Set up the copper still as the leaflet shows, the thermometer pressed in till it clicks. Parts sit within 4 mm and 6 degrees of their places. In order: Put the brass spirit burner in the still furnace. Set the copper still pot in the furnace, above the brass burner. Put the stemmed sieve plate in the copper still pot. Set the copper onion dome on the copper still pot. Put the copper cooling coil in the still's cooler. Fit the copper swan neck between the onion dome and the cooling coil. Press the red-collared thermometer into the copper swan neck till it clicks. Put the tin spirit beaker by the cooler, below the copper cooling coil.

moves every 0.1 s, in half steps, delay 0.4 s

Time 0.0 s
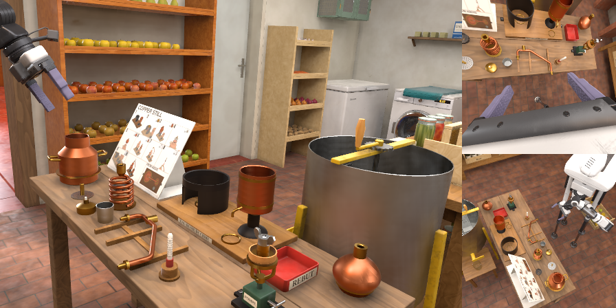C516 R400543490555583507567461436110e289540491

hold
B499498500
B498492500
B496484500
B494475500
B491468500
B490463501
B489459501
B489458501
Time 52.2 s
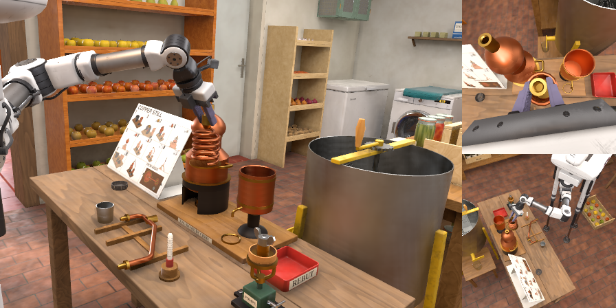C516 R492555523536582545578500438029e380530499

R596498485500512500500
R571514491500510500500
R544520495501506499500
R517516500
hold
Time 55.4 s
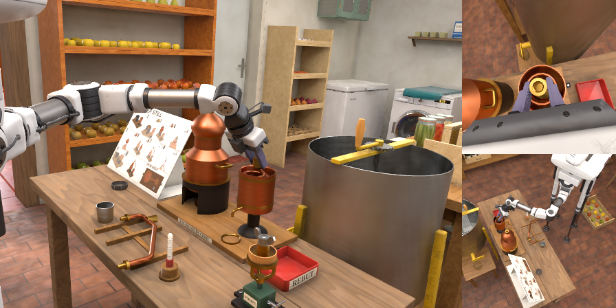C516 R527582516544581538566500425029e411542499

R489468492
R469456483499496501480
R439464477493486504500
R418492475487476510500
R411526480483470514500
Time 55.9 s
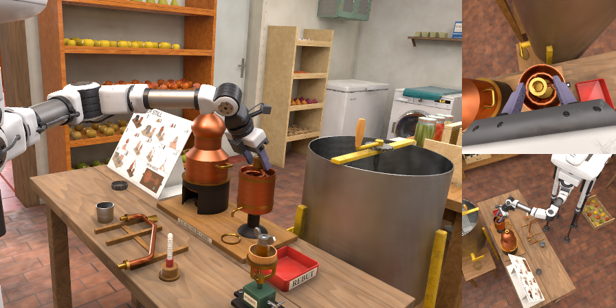C516 R527582516544582538566500425055e411542499

R414548482482468516500e466514506
R419556485482466516500
R425556488485466516500
R429556489485468516500
R433554488482468516500
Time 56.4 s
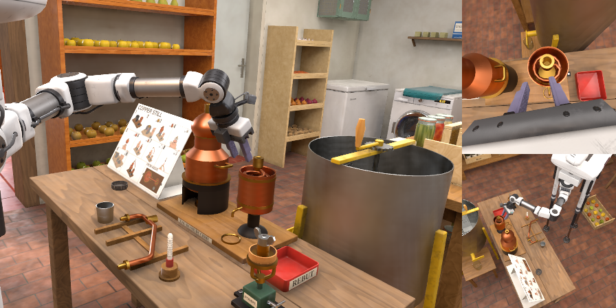C516 R512577511534586537576498434035e402537500

R435554489482468516500
R436554488482466516500
R436554488483466514500
R435554489483466514500
R435556489483468514500
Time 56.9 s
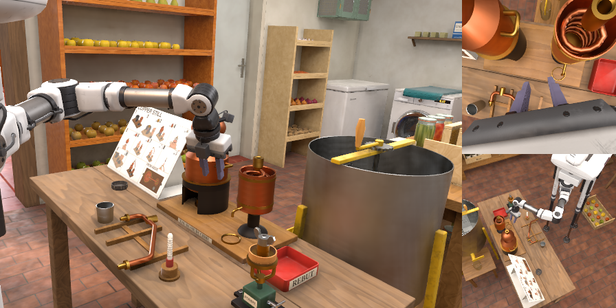C516 R493591508513594531591501458035e396542501

R435558489483468514500
R432562486483468514500
R431564485483468514500
R429564487483470514500
R438556489486476511500
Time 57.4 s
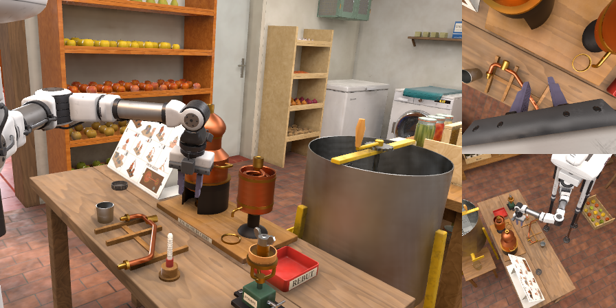C516 R477604505494598517599509485035e390548502

R455542492492484509500e472532495
R473526496496492504500e482522496
R489512497499496501500
hold
hold
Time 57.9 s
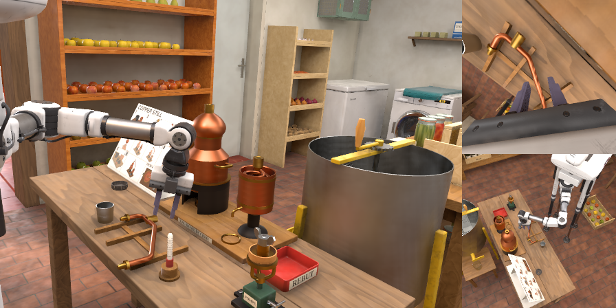C516 R460620502480598500598520509035e381556501

R500500500
R499502501
R497518500
R494536500
R493548499
R493546499
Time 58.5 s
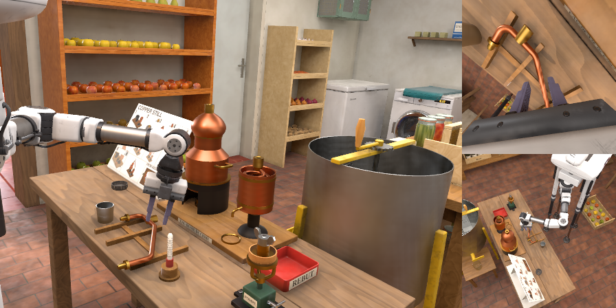C516 R457623502478598497597522513035e379559501

R491538497
R493530499
R494518500
R499508501
hold
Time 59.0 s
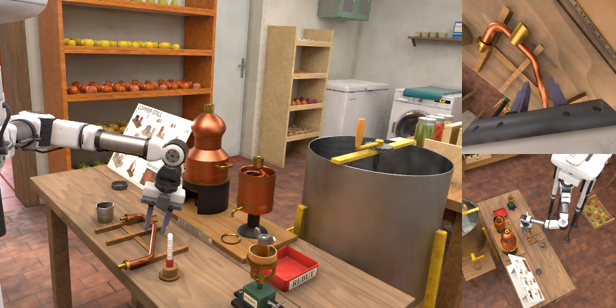C516 R455632502478598497597522512035e378563500

R500500500500500500464
hold
hold
hold
hold
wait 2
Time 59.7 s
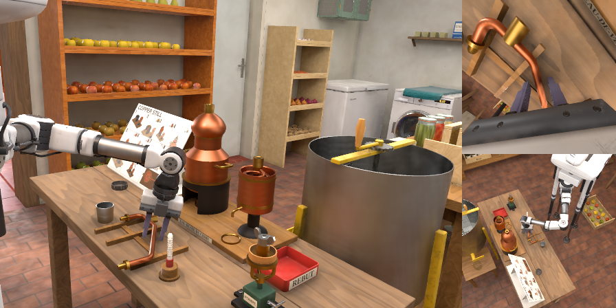C516 R454636502478598497597522512035e377565500

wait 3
R501478501
R503452503503500497500
R510418507511500489500
R519398513518500479500
R528388520522500472500e469454497
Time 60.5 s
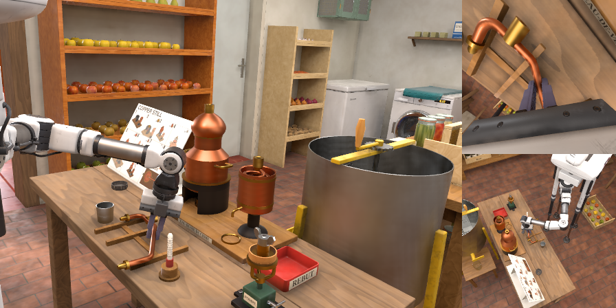C516 R454636502478598497597522512013e377565500

R534392522525500469500e469464495
R537398522525500469500
R537402525528500469500
R537412525528500469500
R538414527527500467500
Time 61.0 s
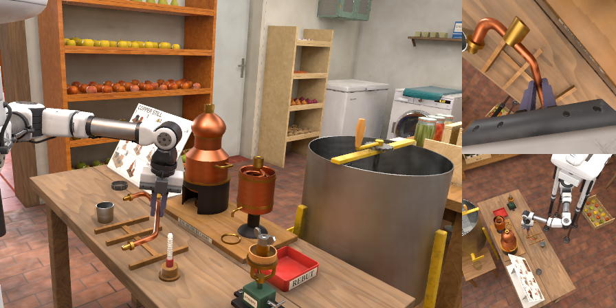C516 R458616504491599508599508514013e372556500

R540416525527500467500
R540418525527500467500
R541418526528500469500
R543418528528500469500
R543418528528502469500
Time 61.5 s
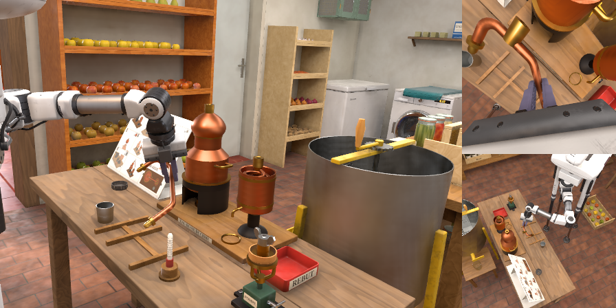C516 R467593510518594530597477512013e366549499

R543420528527502467500
R544420529527500467500
R548420531527500467500
R553418532527500467500
R554416533528500466500
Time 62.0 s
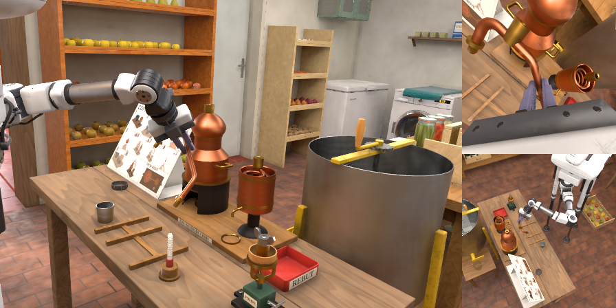C516 R479570517544573552585447502013e364546498

R558416538528500466500
R564416540528500469500e541508510
R571424545527500470500e550510512
R574434545524500473500e558514512
R563458539518500479500
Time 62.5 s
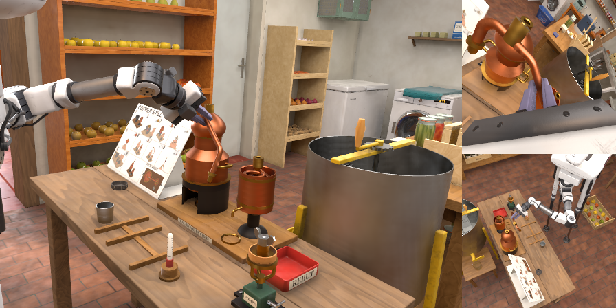C516 R490552524560548564569428489013e368548499

R546486528513500484500
R524500515
R510502504503500497500
hold
hold
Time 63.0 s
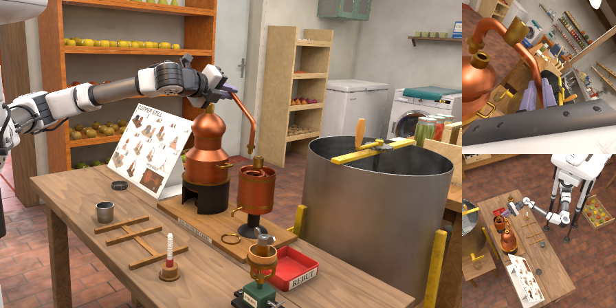C516 R508534535568517571549417472013e382553501

hold
R500510500
R500518500
R500524500e496510499
R500520500
R500518500
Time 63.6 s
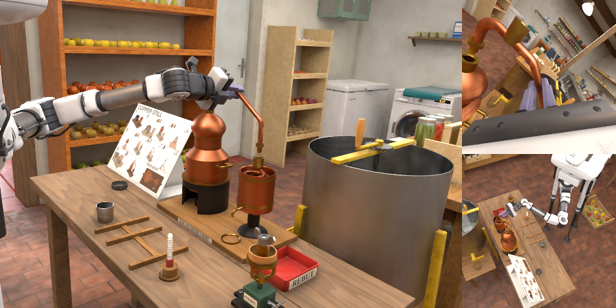C516 R510535536569514571547416471013e383554502

R500520500499500501500
R499518501
R499516499
hold
hold
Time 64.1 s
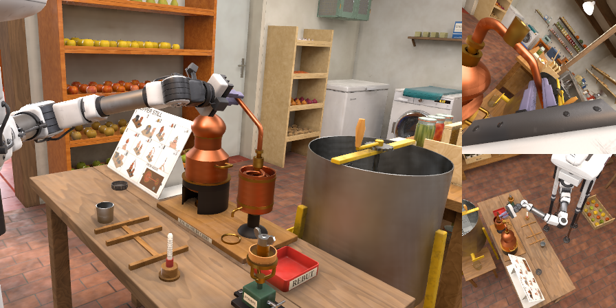C516 R510540536569513571547416471013e382557501

R500500500
hold
hold
R500500500500500500527
hold
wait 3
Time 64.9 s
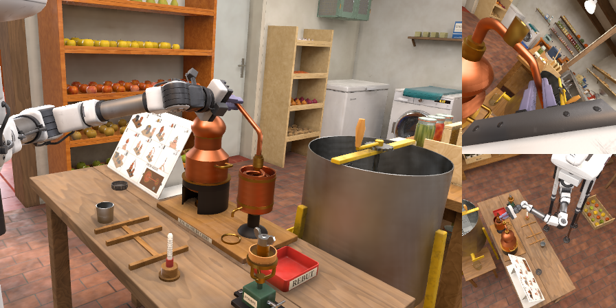C516 R510543536569514571547416472013e382559501

hold
R491498492
R476496473e480496497
R460502455501504507515e459490496
R453520440504510518500e442480493
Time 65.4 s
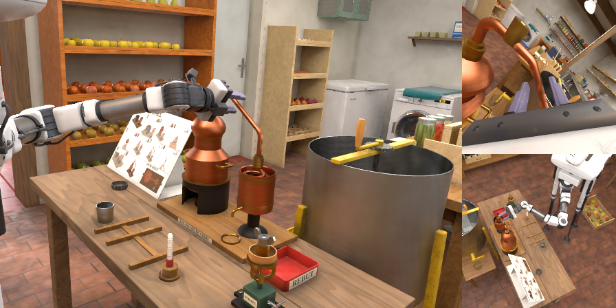C516 R510543536569514571547416472040e382559501

R454538438506514528500e445472491
R461546440506518534500e449464489
R467550445507520535500e452460489
R470552448507522535500
R473548454507522532500
